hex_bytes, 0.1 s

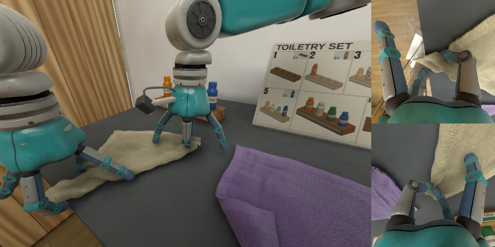R 7 174 241, -1 100 -1, 13 1 99, 0, tips 0 -6 120, 75 0 122, 0 6 119, -76 0 122. L -191 198 146, -1 100 -1, -18 1 98, 44, tips 0 29 123, 91 0 113, 0 -29 123, -94 0 111. Base. Head -25 28. Camera 213, 0 46 89, 100 0 0

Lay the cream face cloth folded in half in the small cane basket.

800800800800800800FFF800800800800800800800800800800800800800800800800800800A17800800800800800800800800800800800800800800800800800
